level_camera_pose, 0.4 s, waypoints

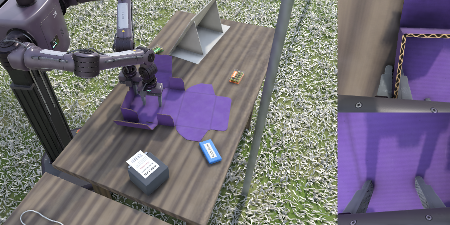R -144 1141 1134, 0 100 0, -98 0 21, 69. L -238 1140 1217, 4 100 -1, 98 -4 -20, 5. Base. Camera 1156, -4 73 68, 100 6 0
R464785533500600500402500521069 L440785554504600499598496480005 B500500500

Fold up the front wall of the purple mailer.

R464783531500600500402500521109 L439788555500600500598500480006
